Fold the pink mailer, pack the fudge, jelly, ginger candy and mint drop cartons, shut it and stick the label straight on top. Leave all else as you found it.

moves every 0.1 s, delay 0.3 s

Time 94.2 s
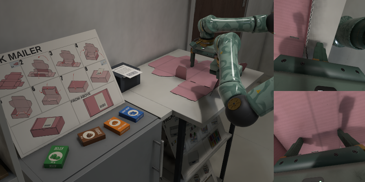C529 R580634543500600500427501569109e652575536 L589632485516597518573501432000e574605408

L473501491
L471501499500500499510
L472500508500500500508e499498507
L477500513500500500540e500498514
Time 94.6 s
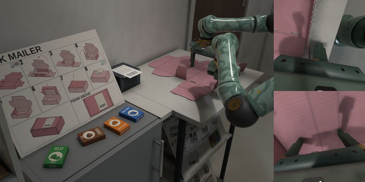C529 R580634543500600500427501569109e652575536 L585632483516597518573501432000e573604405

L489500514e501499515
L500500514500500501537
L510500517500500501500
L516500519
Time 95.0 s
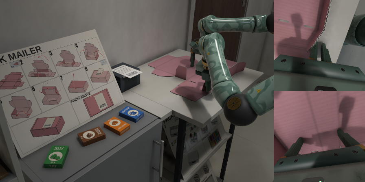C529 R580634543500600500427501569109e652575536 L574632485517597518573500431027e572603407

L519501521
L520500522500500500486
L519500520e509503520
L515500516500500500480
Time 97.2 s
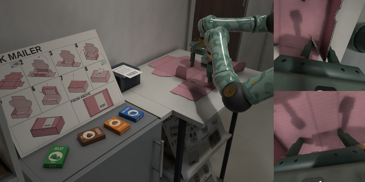C529 R580634543500600500427501569110e652575536 L583630500517597517573500431045e576602423

R501500500 L483469502498500502500e486474510
R503491500500500501471 L479483517495500504510e495477525
R511472503499500502500 L479493526493500505500e502480534
R522455503497500503460 L483497529493500506515
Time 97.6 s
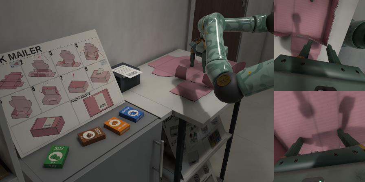C529 R580634543500600500427501569110e652575536 L576615497515597518573501432048e567593421

R532453497496500504470 L488501531494500507500
R538461488495500505461 L491505532495500507515
R543476475494500504500 L493510532496500506500
R546490465494499503480 L496514530497500505512
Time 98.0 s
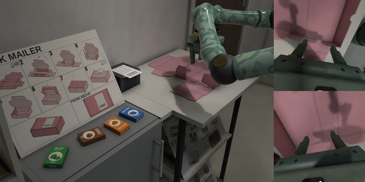C529 R586621543497600497427499569053e658574544 L567613508509599508573499432073e567584433

R547497459494499503500 L499520527498500504500
R546501460494500503493 L500524524499500503510
R545514466494500503500 L501527521
R540528476494500503500 L502529518500500502500
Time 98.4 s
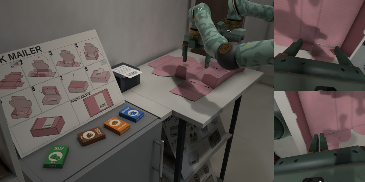C529 R603613532489599491427498568007e676573557 L565618521502600501573499432100e576579449

R529542491 L502527511
R517547505498499501500 L501523505
R508532507499499500500 L500519501
R503511503 L500513500
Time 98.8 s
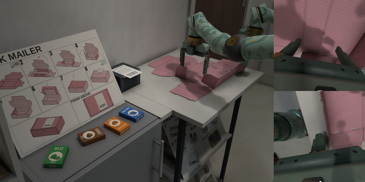C529 R621621521483597484428499569000e692580561 L565629529501600499573499432110e585576459

L500508499
hold
hold
hold
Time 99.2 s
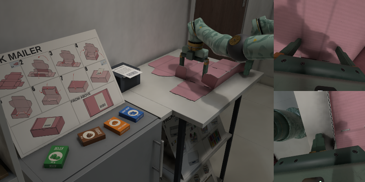C529 R624632523483597482427500568000e700588559 L565634530500600500573500432110e587577461

hold
hold
R499500501
R498500501
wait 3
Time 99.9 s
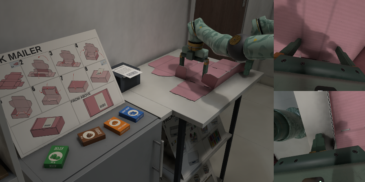C529 R624632523483597482427500568000e700588559 L565635530500600500573500432110e588576461

R506500511
R512500522e519498503
R508500529
R500500530500500500510
R491500527500501500508
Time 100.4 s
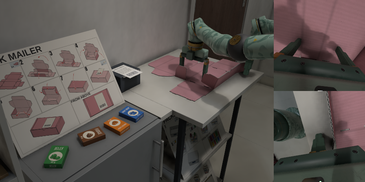C529 R623632523483597482427500568000e701587559 L565635530500600500573500432110e588576461

R486500523500501500534
R484500511
R485500499501500500540
R483500488501500500524
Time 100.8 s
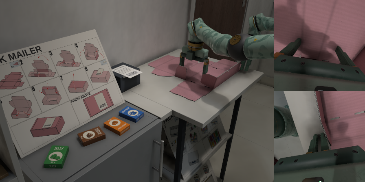C529 R625632536483597482427500569006e705586560 L565635530500600500573500432110e588576461

R482500483500500500500
R480500479
R479500479500500500486
R481500481
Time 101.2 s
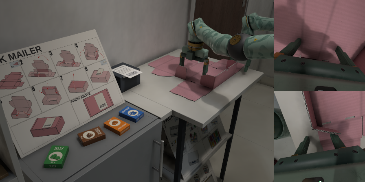C529 R618632537483597483428500569065e699586559 L565635530500600500573500432110e588576461

R486501484500500500474
R490500490
R493500494
R496500497
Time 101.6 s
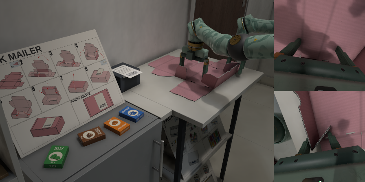C529 R610632528484597483428500569051e689587557 L565635530500600500573500432110e588576461

hold
hold
R499500500500500500490
R499500500500500500490
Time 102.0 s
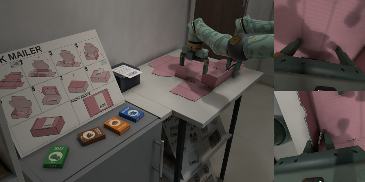C529 R607632525484597483428500569030e686588555 L565635530500600500573500431110e588576461

R500500500500500500491
hold
hold
hold
